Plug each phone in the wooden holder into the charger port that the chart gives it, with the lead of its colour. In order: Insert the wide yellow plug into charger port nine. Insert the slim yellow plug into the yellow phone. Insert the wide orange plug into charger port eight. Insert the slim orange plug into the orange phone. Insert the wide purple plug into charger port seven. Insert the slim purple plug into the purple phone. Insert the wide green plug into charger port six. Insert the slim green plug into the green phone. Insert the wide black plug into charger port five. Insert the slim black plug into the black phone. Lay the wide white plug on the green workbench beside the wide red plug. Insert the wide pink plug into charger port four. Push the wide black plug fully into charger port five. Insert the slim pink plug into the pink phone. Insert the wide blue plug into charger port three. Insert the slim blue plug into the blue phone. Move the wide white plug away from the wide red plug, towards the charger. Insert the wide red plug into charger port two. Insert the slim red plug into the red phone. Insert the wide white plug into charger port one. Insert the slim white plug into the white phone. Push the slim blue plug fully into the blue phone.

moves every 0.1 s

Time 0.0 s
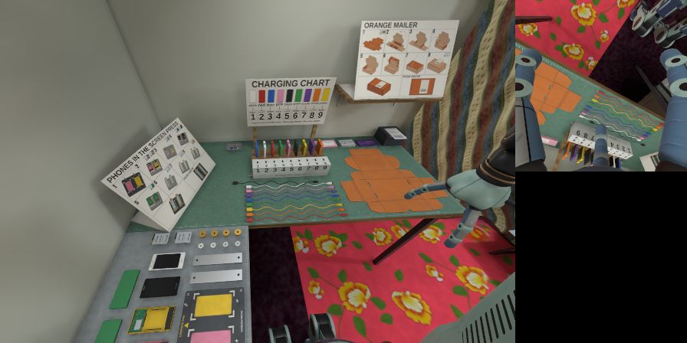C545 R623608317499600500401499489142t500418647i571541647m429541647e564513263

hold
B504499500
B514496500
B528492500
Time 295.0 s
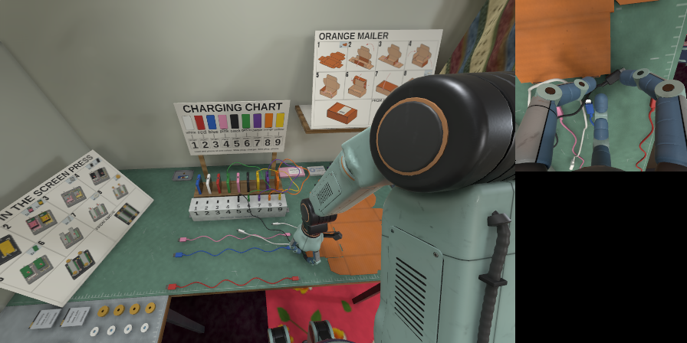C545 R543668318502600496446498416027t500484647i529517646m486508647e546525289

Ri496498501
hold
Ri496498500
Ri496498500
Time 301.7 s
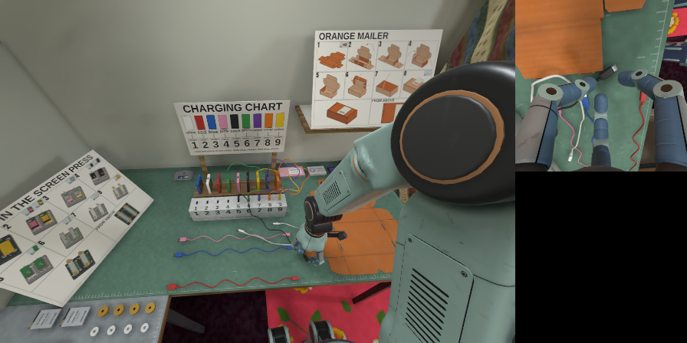C545 R544663315502600496446498416025t500485647i528516646m486508647e547521283

hold
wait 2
R496506503500493500500
R492512506500486500500
R493514505499488500500
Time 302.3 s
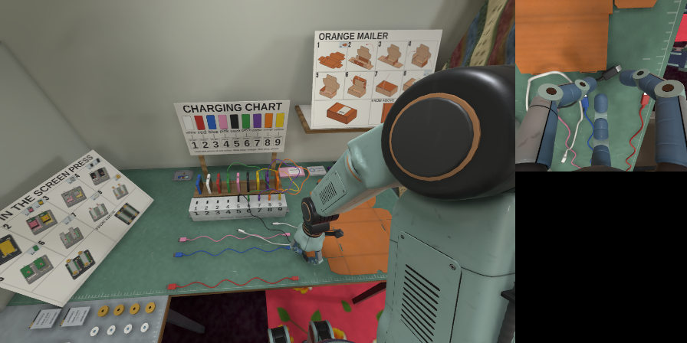C545 R542666317502600496455498411026t500485647i529517646m486508647e546523286

R496513502500494500500
R499511501500498500500
R500508500500499500500
R501504500
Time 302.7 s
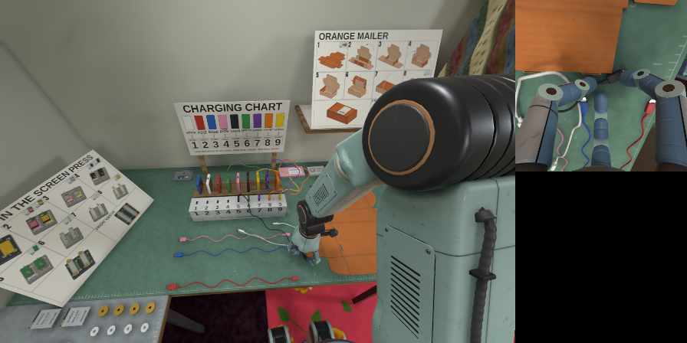C545 R541670317503600495460497409026t500485647i528517646m486508647e545526290

R501504498
R502504498
R502504498
hold
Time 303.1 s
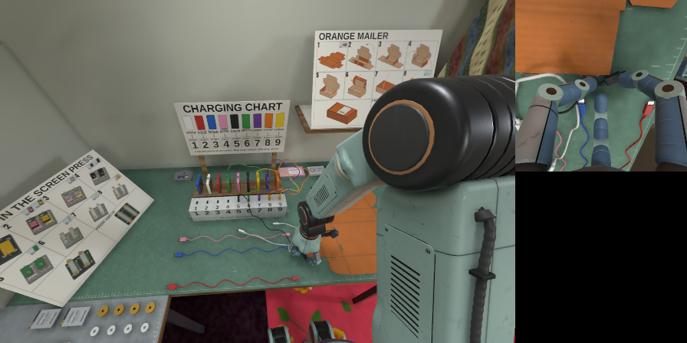C545 R542670317503600495460497408024t500485647i526516644m486508647e545526290

hold
R500503500i502501501
hold
R500502500
R500498500
R500494500
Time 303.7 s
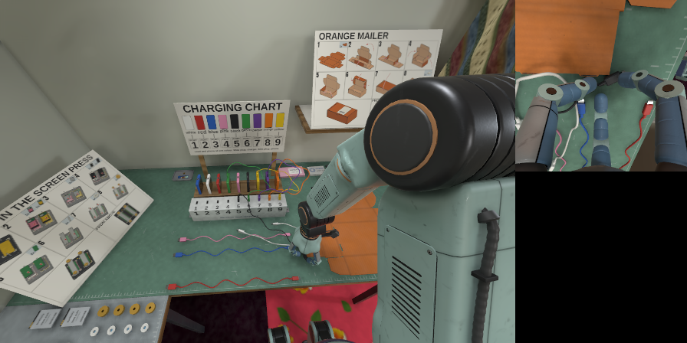C545 R542669316503600496460497408025t500485647i527516645m486508647e545526290

R500494500
hold
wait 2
Ri497498501
hold
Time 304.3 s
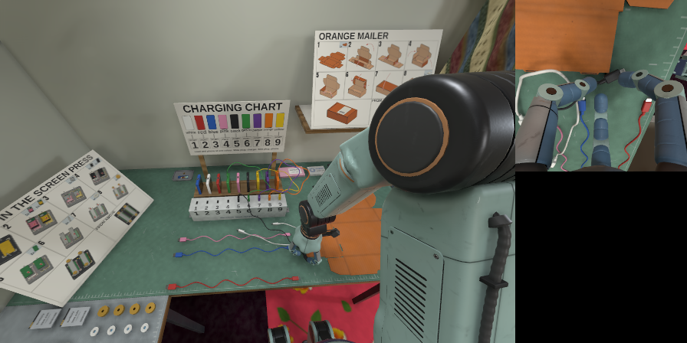C545 R542668317503600496460498408024t500485647i526516646m486508647e545524288

hold
Ri498498501
hold
hold
Ri499499500
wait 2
Ri504502500
hold
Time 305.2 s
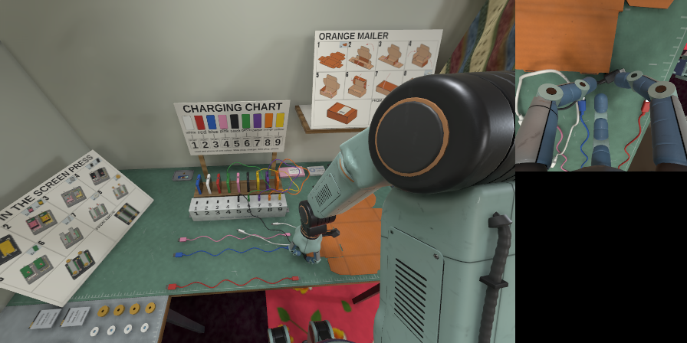C545 R542668317503600496460497408022t500485647i524514647m486508647e545524288

hold
Ri504502500
hold
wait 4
R499501501
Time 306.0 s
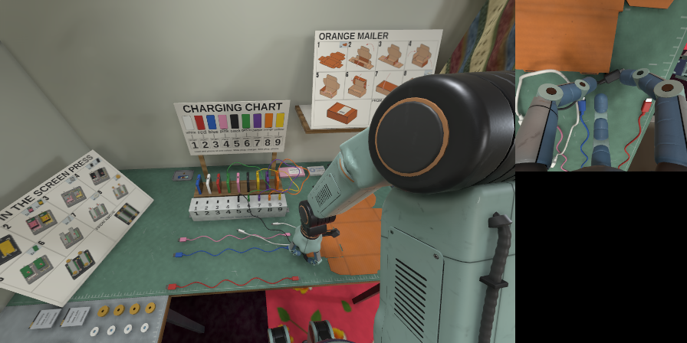C545 R542668317503600496460497408027t500485647i529517647m486508647e545524288

R498502503
R498504503
R499505501
R500504499
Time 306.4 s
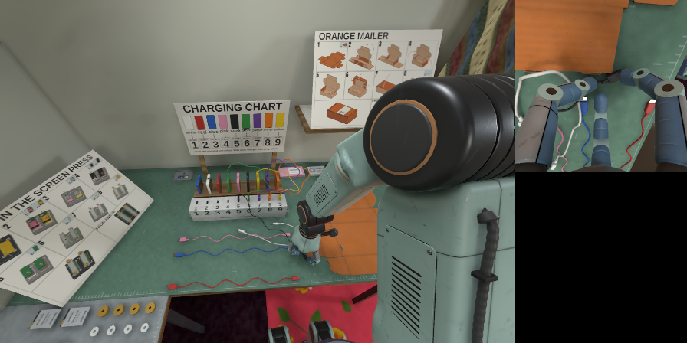C545 R541669317503600496460497408026t500485647i529516646m486508647e545526290

R501503499
R502503498
R502503498i501501501
hold
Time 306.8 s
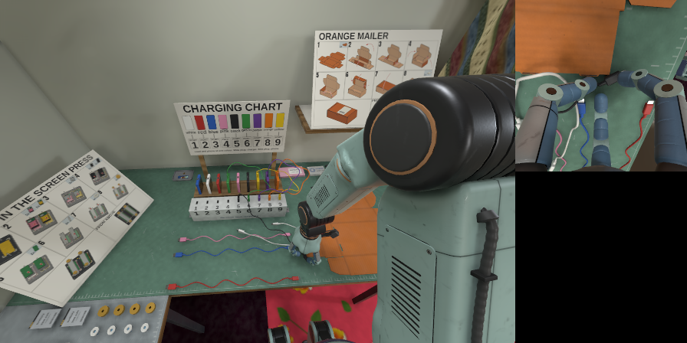C545 R542670317503600496460497408025t500485647i527515645m486508647e545526290

hold
R501503499t500505500i498499501m504498500
R502503498
R502502497t500505500i499499502m504498500
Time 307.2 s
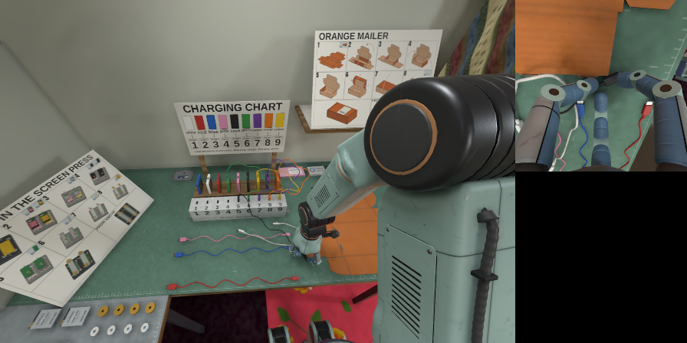C545 R542670316503600495460497408019t500488647i524514645m489506647e545526290

R502502497t500505500i499499502m505497500
R502502497t500505500i499500502
R502502498t500505500i499500502m505497500
R501502498i499500502m505497500
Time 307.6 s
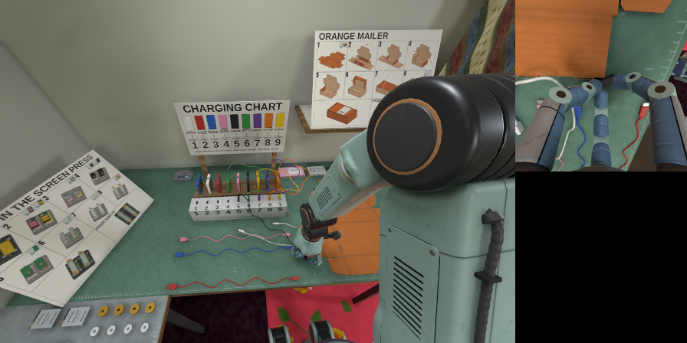C545 R543670315503600496460497408010t500493647i520512645m492504647e546525289

R501501498i499499502
R501499498i499499502m502499499
R501497498i498498501
R501494499i496498500
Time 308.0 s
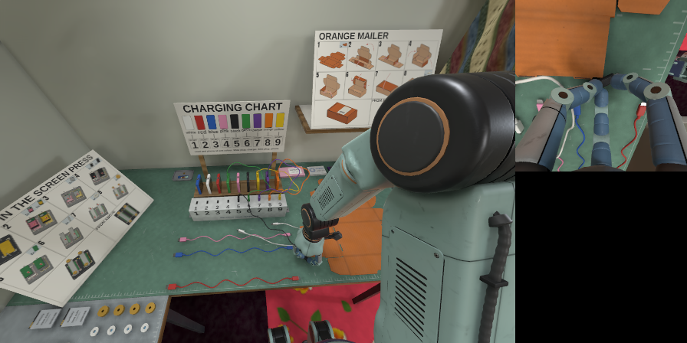C545 R544669314503600496460497408008t500493648i519511647m493505648e546524288

R500490500i495497500
R500486500i495498500
R500485500i496497500
R500491500i495497500
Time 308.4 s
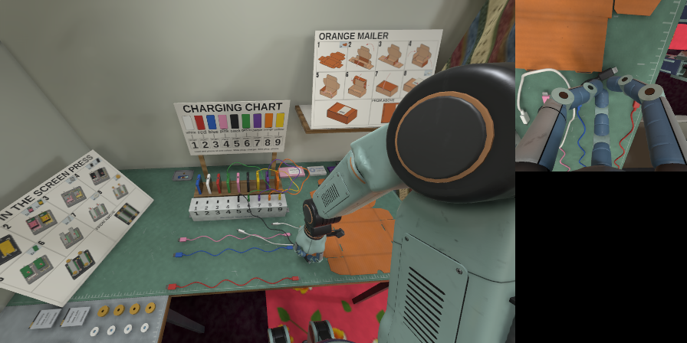C545 R544664314503600496460498408004t500494648i513508647m493505648e547521283

Ri495497500
Ri495497500
Ri495497500
Rt500496500i503502500m496501500
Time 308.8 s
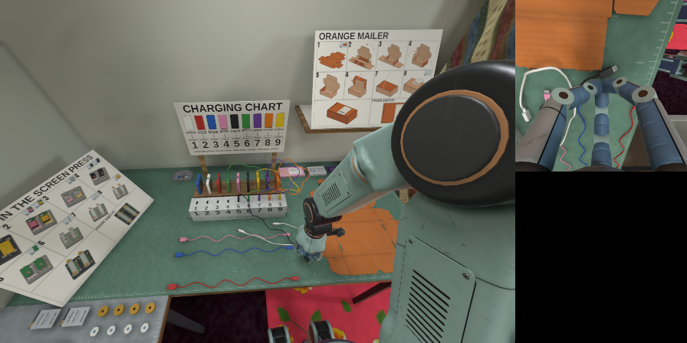C545 R544663314503600496460497408001t500494648i509505647m493505648e547521282

Ri503502500
hold
Rt500496499i503502500m497502500
Rt500496499i503502500m497502500
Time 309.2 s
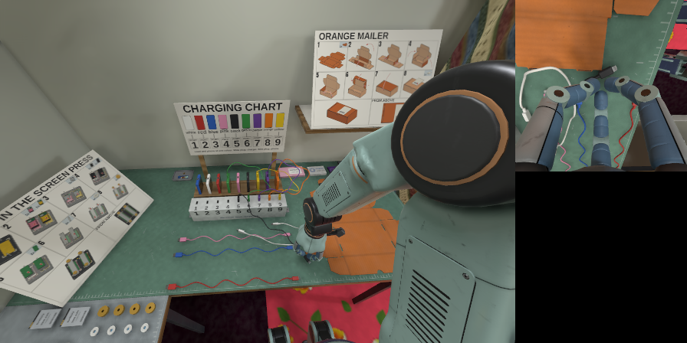C545 R544663315503600496460497408008t500489647i512507647m489506648e547521282

Ri503502500m497502500
Rt500497500i503502500m497502500
Ri503502500m498501499
Ri503502500m500500499
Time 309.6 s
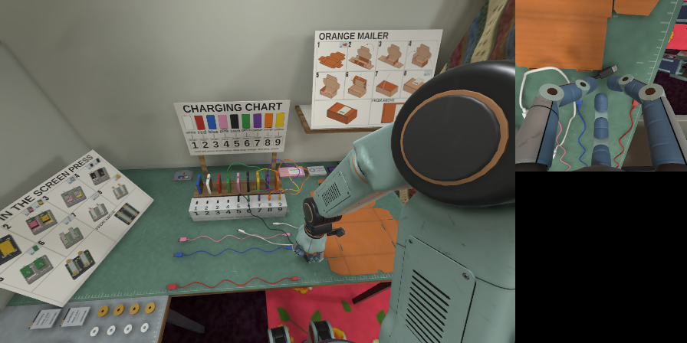C545 R544663315503600496460497408015t500486647i515509647m486508648e547521282

Ri503502500
Ri503502500
Ri503502500
Ri503502500
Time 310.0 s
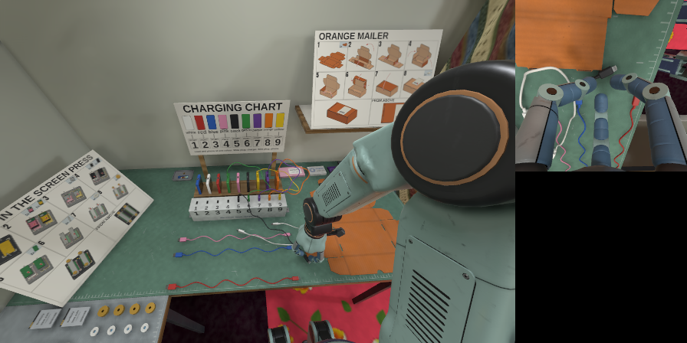C545 R544663315503600496460497408018t500485647i518511647m486508647e547521282

Ri503502500
Ri503501500
Ri503501499
Ri503501499
Ri503502500
Ri504503500
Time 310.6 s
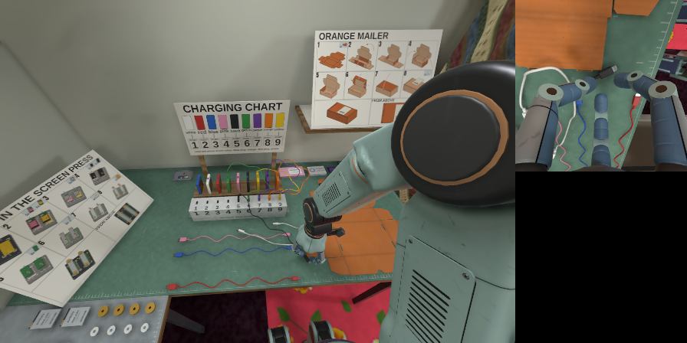C545 R544663315503600496460497408022t500485647i523513646m486508647e547521282

Ri505503500
hold
Ri503502500
Ri502501500
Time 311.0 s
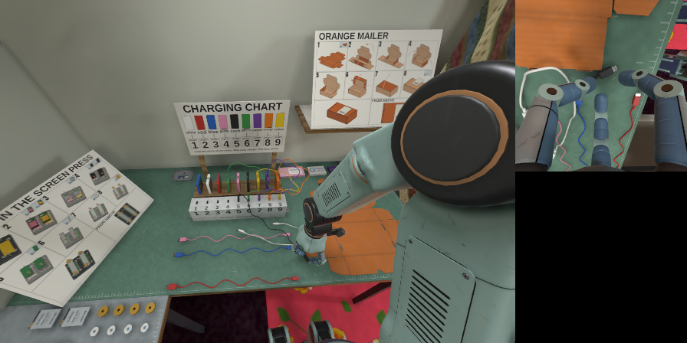C545 R544663315503600496460497408026t500485647i528517646m486508647e547521282

hold
R498504503500501500500
R496509506500502500500
R496513506
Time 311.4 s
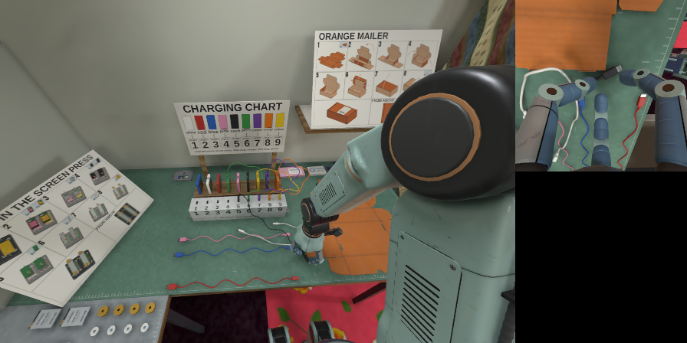C545 R542665316503600496458497409027t500485647i529517646m486508647e546522285

R498513503
R499511501
R500508500
R501506499
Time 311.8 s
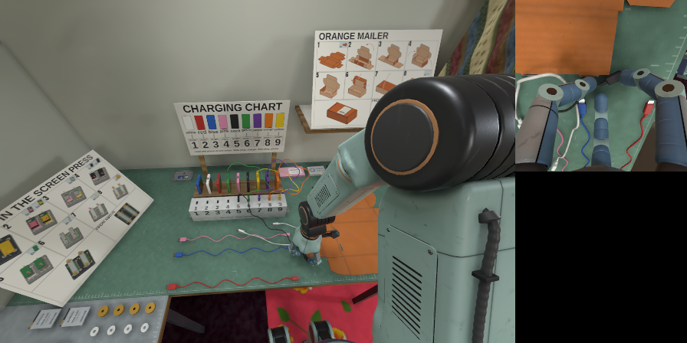C545 R542670317503600496458497409027t500485647i529517646m486508647e545525290

hold
R502501498i501500501
R502501497
Rt500499500
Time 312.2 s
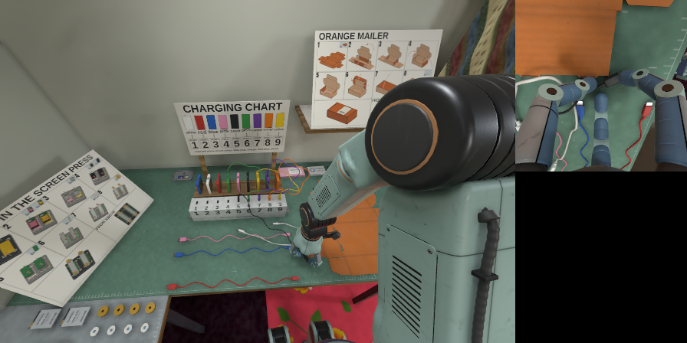C545 R543670316503600496458497409026t500485647i528516646m486508647e545526290

Ri502501502
Ri503501502
Ri502501501
R500501500i500500499
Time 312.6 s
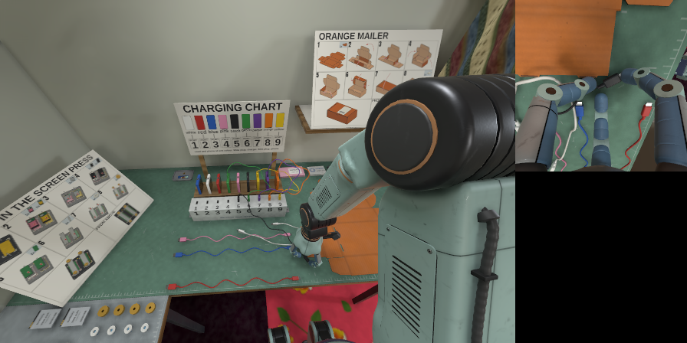C545 R543670316503600496458497409028t500485647i531518648m486508647e545526290

Rt500505500i492496499m505497500
R501500499i493496499
R502500498t500505500m505497500
R502500497t500505499i500500499m506497499
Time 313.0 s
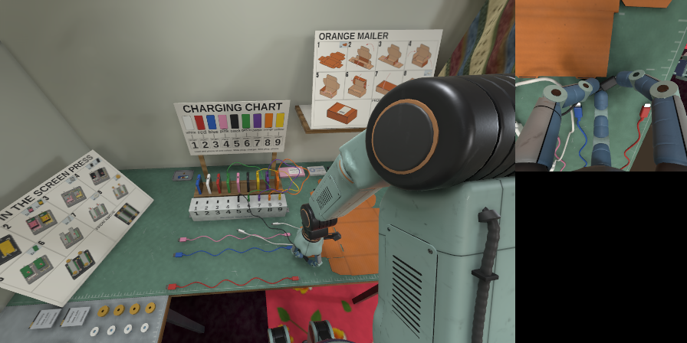C545 R543670315503600496458497409018t500489647i525515647m490506647e546526290

R502500497t500503500m502499500
R502500498t500505498i493496498m507496496
R502500498t500508496i487493496m511493493
R501500498t500511493i484491494m515491490
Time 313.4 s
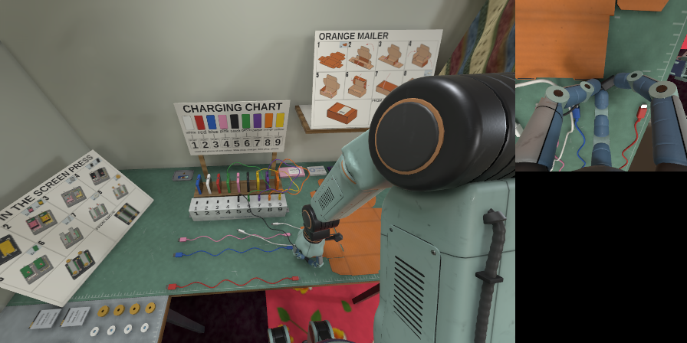C545 R544670314503600496458498409012t500491647i521512645m492505647e546525289

R501499498t500508496i490494497m512493493
R501497498t500509495i490494496m512492492
R501494499t500507497i492495497m510493494
R500491500
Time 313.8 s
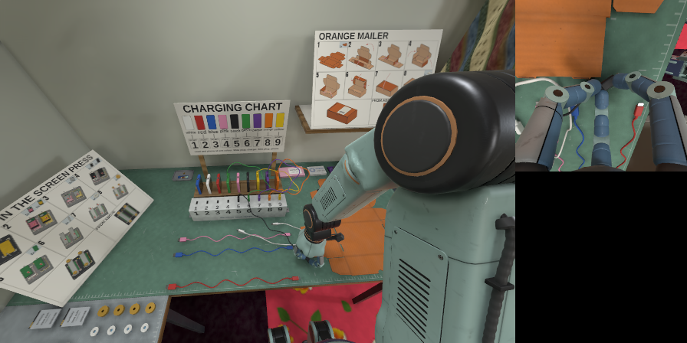C545 R544668314503600496458498409012t500491646i521512646m493505647e546524288

R500488500
R500486500
R500488500
R500493500
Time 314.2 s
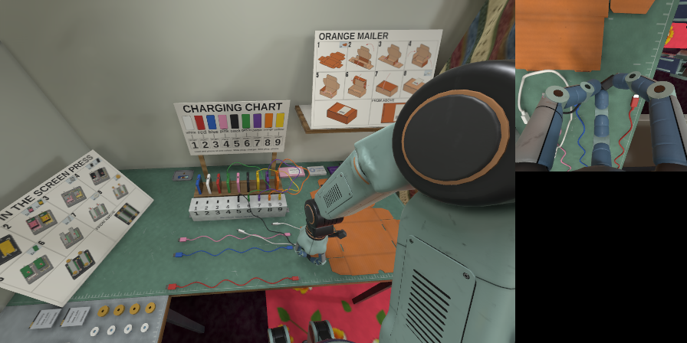C545 R544663314503600496458498409012t500491646i521512646m493505647e547521283

hold
hold
R498500500501511495500
R496500499503523490500
